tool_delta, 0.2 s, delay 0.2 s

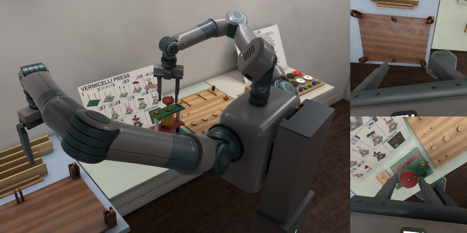R -10 854 1427, 0 100 0, 99 0 -12, 65. L -383 739 905, 0 100 0, 64 0 77, 128. Base. Camera 1080, 1 56 83, 100 -3 0

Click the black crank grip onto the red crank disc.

R501500497499500500503 L500500500500500500500 B500500500
